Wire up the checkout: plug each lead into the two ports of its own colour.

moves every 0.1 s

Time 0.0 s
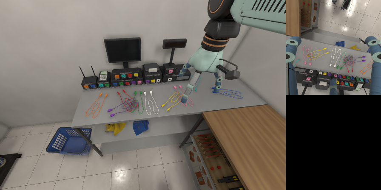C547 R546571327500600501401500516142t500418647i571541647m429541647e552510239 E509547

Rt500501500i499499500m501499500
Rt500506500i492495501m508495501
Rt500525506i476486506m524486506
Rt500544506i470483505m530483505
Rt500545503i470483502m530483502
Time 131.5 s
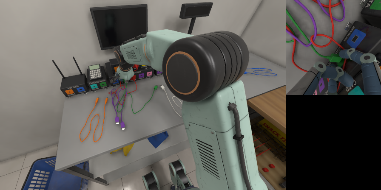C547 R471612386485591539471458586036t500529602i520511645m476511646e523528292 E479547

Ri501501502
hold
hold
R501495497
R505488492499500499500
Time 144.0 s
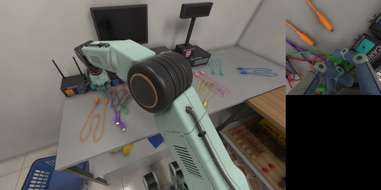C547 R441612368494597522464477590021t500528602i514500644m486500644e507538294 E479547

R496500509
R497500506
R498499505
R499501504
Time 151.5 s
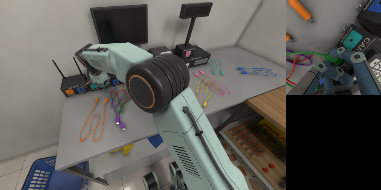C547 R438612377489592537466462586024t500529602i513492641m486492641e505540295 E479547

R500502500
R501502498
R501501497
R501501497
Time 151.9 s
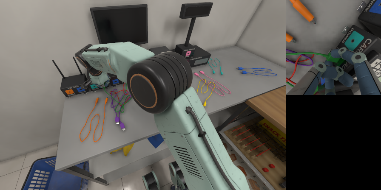C547 R438612375489592537466461586022t500528602i514496642m486496643e507538293 E479547

R501502497
hold
R500501499
hold
hold
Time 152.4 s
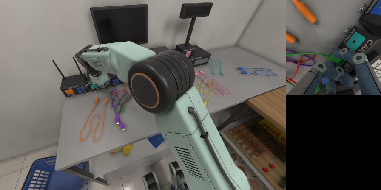C547 R439612375489592537466461586021t500529602i514499643m486499644e507537293 E479547

Ri496502497m505502496
R500501500i512507498m488507498
hold
Ri512506497m488507497
Ri508507501m492508501
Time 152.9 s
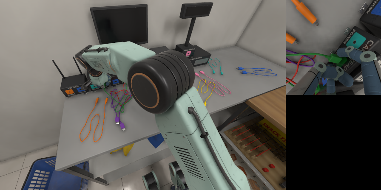C547 R439613374489592537466461586035t500528602i524505641m476505642e507537293 E479547

Ri501506504m500506504
Ri497505505m504504505
Ri495502504m508503504
Ri495501503m510503504
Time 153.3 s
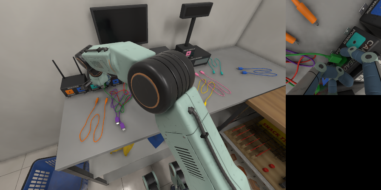C547 R439613374489592537466461586038t500529602i525511645m476512646e507537293 E479547

Ri493502502m503501501
Ri493503502m501500500
Ri494503501m498500498
R500499500i497503499m496500497
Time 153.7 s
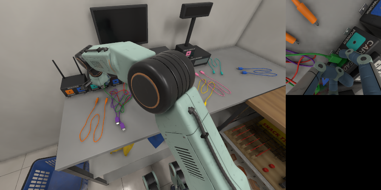C547 R439613374489592537466461586033t500529602i518511648m480511647e507537293 E479547

R502495497i501503497
R504490494i506503496m498500500
R504491494499500500500i507501498m500500501
Ri504499501m501501502
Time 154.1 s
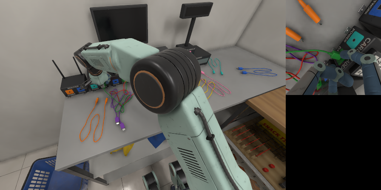C547 R440610373489592537466461586036t500529602i520514644m477512645e509535291 E479547

Ri501499502
R500500500i499499502m501501501
R507493492m501500500
R518483481498500499500
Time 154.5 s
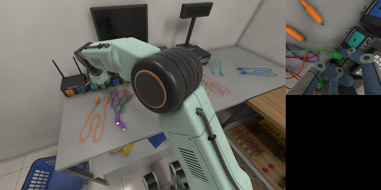C547 R441609371489593536466462586037t500528602i522513646m478512647e510533290 E479547

R529477472497500499500
R536478469496500499500
R542481472495500498500
R546484477494500498500
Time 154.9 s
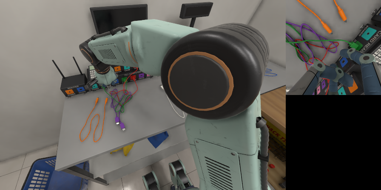C547 R456600359490594532465467588036t500529602i522513647m478512647e522522280 E479547

R550487486494500498500
R554490496494500498500
R554494506494500498500
R553496514494500498500
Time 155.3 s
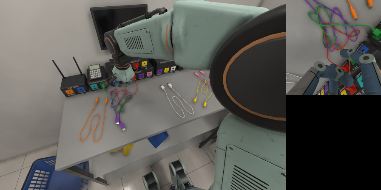C547 R478595356492597524464475590036t500529602i522513647m478512647e533516273 E479547

R553497518494500498500
R552497520495500498500
R551497520495500498500
R550496519495500498500
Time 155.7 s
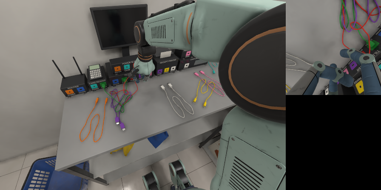C547 R501594364494599516463483591036t500529602i522513647m478512647e537516275 E479547

R544495517496500498500
R536495514
R525495510499500499500
R516496506
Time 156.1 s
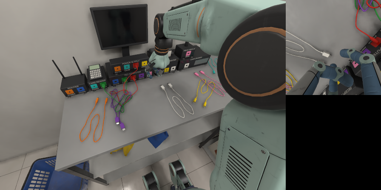C547 R516592369495599512463487592036t500529602i522513647m478512647e539517278 E479547

R508499503
hold
hold
hold
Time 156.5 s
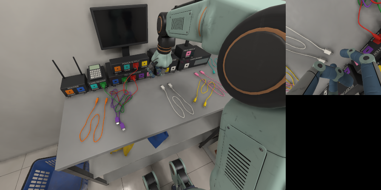C547 R519592370495599512463487592036t500528602i522513647m478512647e539517279 E479547

hold
B500497500
B500491500
B500483500
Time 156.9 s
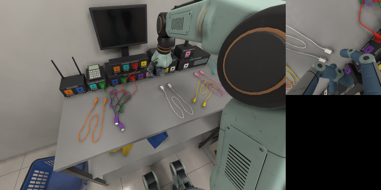C547 R519592370496599512463487592036t500529602i522513647m478512647e538517279 E479547

B500477500
B500472500
B500468500
B500467500
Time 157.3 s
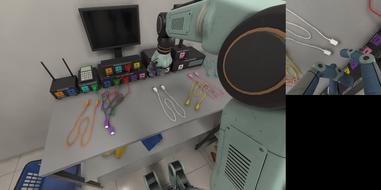C547 R519592370496599512463487592036t500528602i522513647m478512647e537517278 E479547

B500470500
B500475500
B500480500
B500487500
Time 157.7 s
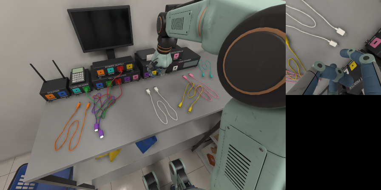C547 R519592370495599512463487592036t500529602i522513647m478512647e539517279 E479547

hold
hold
hold
hold
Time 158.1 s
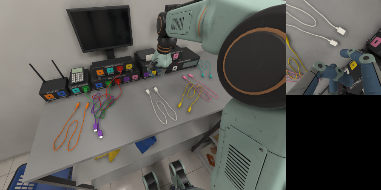C547 R519592370496599512463487592036t500529602i522513647m478512647e539517279 E479547

hold
hold
hold
hold
R501506501
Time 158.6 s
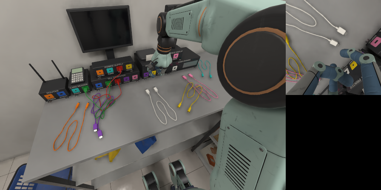C547 R519592370496599512463487592036t500528602i522513647m478512647e539517279 E479547

R502513502
R503523504
R505531505
R505532505500501500500
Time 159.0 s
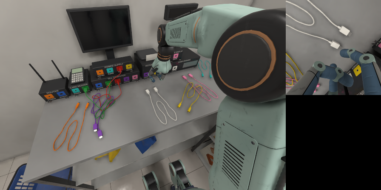C547 R521603372496599512463488592036t500529602i522513647m478512647e539519282 E479547

R504529504
R503520503
R502512502
R501505501
